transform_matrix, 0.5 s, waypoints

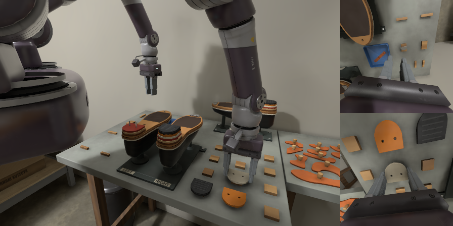R 503 -187 25, 0 0 -100, -52 86 0, 57. L 463 275 189, -1 0 -100, -23 97 0, 24. Base. Camera 107 -452 359, 50 80 -32, 85 -53 -1
right matrix: -0.856 -0.517 0.001 0.503 -0.517 0.856 0.004 -0.187 -0.003 0.003 -1.000 0.025; gripper: 0.057
left matrix: -0.972 -0.234 -0.006 0.463 -0.234 0.972 -0.002 0.275 0.006 0.000 -1.000 0.189; gripper: 0.024
base: 0.000 0.000 0.000

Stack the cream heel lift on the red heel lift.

right matrix: -0.853 -0.522 -0.001 0.483 -0.522 0.853 0.007 -0.163 -0.003 0.007 -1.000 0.125; gripper: 0.047
left matrix: -0.972 -0.234 -0.006 0.462 -0.234 0.972 -0.003 0.276 0.006 -0.001 -1.000 0.189
base: 0.000 0.000 -0.001
